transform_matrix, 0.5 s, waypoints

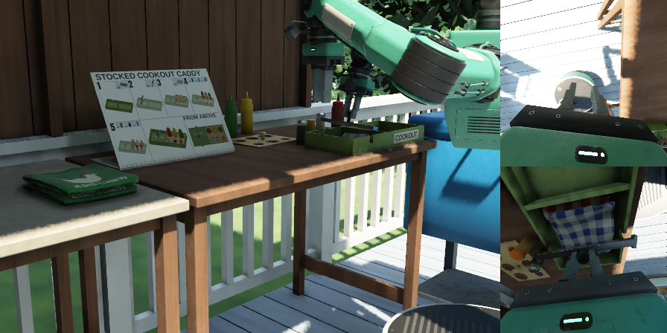R 461 -208 916, 16 23 -96, -91 42 -5, 21. L 403 400 1027, -1 0 -100, 71 -70 0, 30. Base. Camera 83 1650 1142, 36 -91 -21, -93 -37 0
right matrix: -0.391 -0.907 0.157 0.461 -0.880 0.418 0.226 -0.208 -0.271 -0.050 -0.961 0.916; gripper: 0.021
left matrix: 0.700 0.715 -0.007 0.403 0.715 -0.700 -0.001 0.400 -0.006 -0.004 -1.000 1.027; gripper: 0.030
base: 0.000 0.000 0.000

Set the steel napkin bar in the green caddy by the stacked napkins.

right matrix: -0.407 -0.905 0.125 0.458 -0.893 0.423 0.152 -0.200 -0.191 -0.050 -0.980 0.897; gripper: 0.013
left matrix: 0.700 0.715 -0.008 0.403 0.715 -0.700 -0.001 0.400 -0.006 -0.005 -1.000 1.027
